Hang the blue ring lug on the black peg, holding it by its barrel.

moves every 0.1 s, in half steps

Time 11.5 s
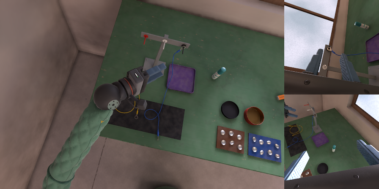C572 R648593301443560557555477580110e749652220 L535644318585507552498599489040e433703196

hold
L501496496
hold
hold
hold
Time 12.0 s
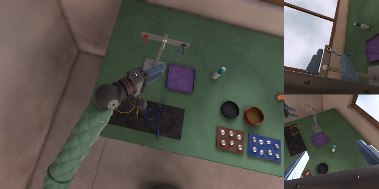C572 R648593301443560557555477580110e749652220 L535644318585507552498599489040e433703196

hold
hold
hold
hold
hold
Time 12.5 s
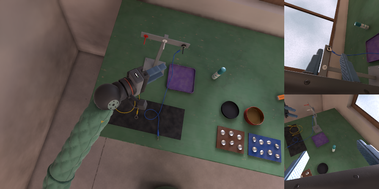C572 R648593301443560557555477580110e749652220 L535644318585507552498599489040e433703196

done
